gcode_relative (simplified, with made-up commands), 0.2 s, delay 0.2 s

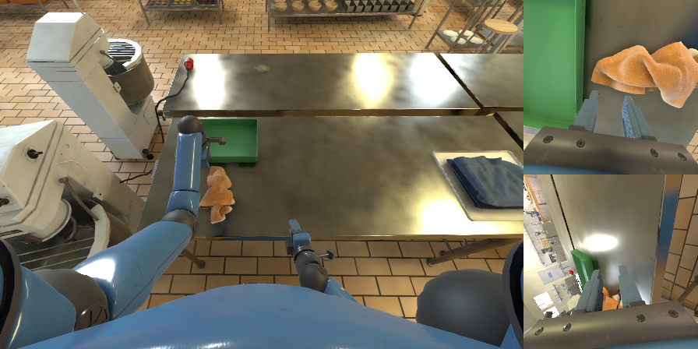R 349 -112 120, 81 10 -58, -57 -7 -82, 28. L 624 230 139, 12 0 -99, -99 4 -12, 39. Base. Head 0 57. Camera 100 0 853, 54 0 -84, 0 -100 0

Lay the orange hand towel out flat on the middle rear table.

T2 G91 G1 X10.7 Y3.9 Z-1.5 A0.0 B1.8 C-0.1 S41.9
